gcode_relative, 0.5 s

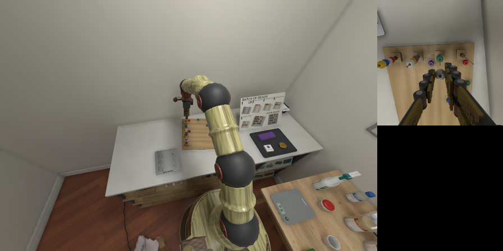R 749 58 1007, 1 0 -100, 99 -16 1, 20. Base. Head -11 51. Camera 56 179 1746, 62 -12 -78, -19 -98 0

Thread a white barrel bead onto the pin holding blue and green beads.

G91 G1 X2.2 Y6.9 Z-11.6 A0.0 B0.0 C0.0 S15.1
